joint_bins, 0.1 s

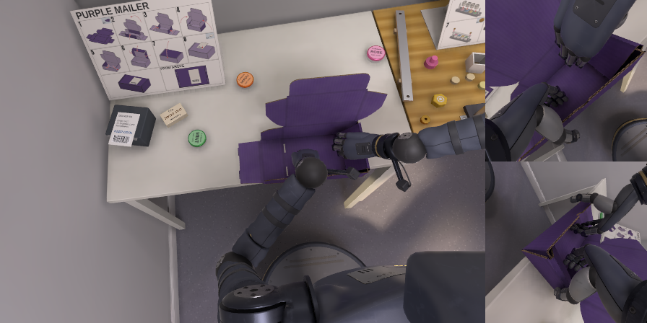R joints 88 38 -128 115 21 -33 16, 481 -100 864, 56 -18 -81, 2 98 -21, 51, tips 15 13 124, 21 79 125, 4 79 125, -12 80 122, -28 82 109. L joints 14 13 -42 115 5 -95 34, 412 44 845, -20 3 -98, -96 19 20, 65, tips 15 -6 124, 21 -85 125, 4 -86 125, -12 -86 122, -28 -88 109. Torso joints 751. Base. Camera 137 198 1772, 35 4 -94, -11 -99 -8

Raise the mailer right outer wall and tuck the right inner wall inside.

128 128 128 128 128 128 128 128 128 128 128 128 128 128 128 128 128 128 128 128 128 128 128 128 128 128 127 129 128 128 170 128 128 128 128 128 128 128 128 128 128 128 128 128 127 128 128 128 128 128
